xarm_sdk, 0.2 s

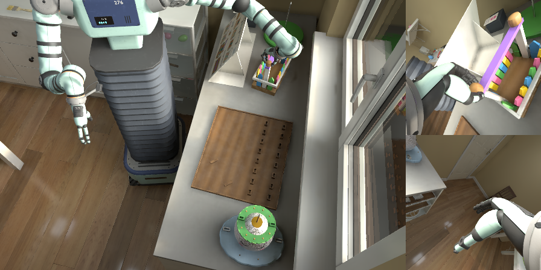R 456 -99 365, 0 0 -100, 100 0 0, 81, tips 13 -10 103, 18 89 104, 3 90 105. L 22 652 204, 0 0 -100, 78 62 0, 21, tips 14 -23 104, 17 -56 105, 3 -57 105. Base. Camera 1137 318 1405, -52 0 -85, 5 100 -3
right.set_servo_cartesian([455.5, -99.3, 365.0, -179.9, 0.1, 90.0])
right.set_gripper_position(850)
right.move_thumb(12.7, -10.4, 103.3)
right.move_index(17.8, 89.0, 104.3)
right.move_middle(3.4, 89.6, 105.3)
left.set_servo_cartesian([22.1, 652.2, 204.0, -179.8, 0.0, 128.4])
left.set_gripper_position(222)
left.move_thumb(13.7, -22.9, 103.9)
left.move_index(17.3, -56.0, 105.2)
left.move_middle(3.5, -57.3, 105.1)
base.move(0.0, 0.0, 0.0)

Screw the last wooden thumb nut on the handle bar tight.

right.set_servo_cartesian([455.7, -99.7, 364.8, -180.0, 0.1, 90.0])
right.move_thumb(12.6, -10.3, 103.3)
left.set_servo_cartesian([22.9, 651.6, 204.3, -180.0, -0.1, 112.2])
left.set_gripper_position(64)
left.move_thumb(14.7, -44.9, 96.4)
left.move_index(17.3, -39.9, 100.2)
left.move_middle(4.1, -48.4, 102.2)
base.move(0.1, 0.0, 0.0)
